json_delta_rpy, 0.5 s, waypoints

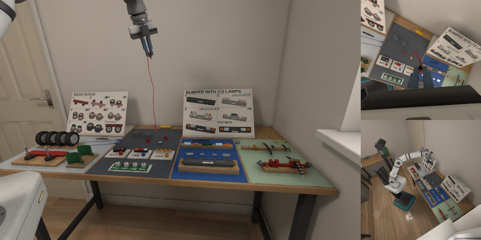R 615 375 478, 27 24 -93, 96 -12 25, 9. Base. Camera 366 -408 425, 42 85 -32, 89 -46 -4

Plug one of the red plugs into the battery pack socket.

{"arm": {"position": {"x": 87.8, "y": -33.4, "z": -42.8}, "rotation": {"roll": 9.8, "pitch": -2.5, "yaw": -0.9}, "grip": 0.00}}
